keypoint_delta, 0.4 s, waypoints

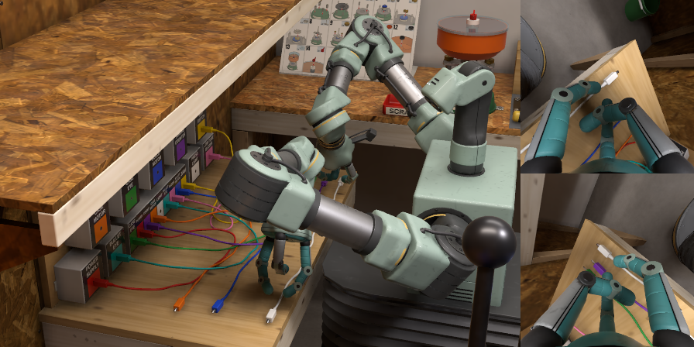R 174 801 1729, 17 81 57, -23 59 -77, 29, tips 0 29 102, 17 10 146, -17 10 146. L 22 803 1243, -18 81 -56, -25 -59 -77, 29, tips 0 -28 102, 17 -10 146, -17 -10 146. Base. Camera 846, 0 42 91, 100 1 0

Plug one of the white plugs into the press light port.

R506529518502503495503497503t500500499i500500499m500500499 L494527483500496496502502503i500500500m500500500 B500500500
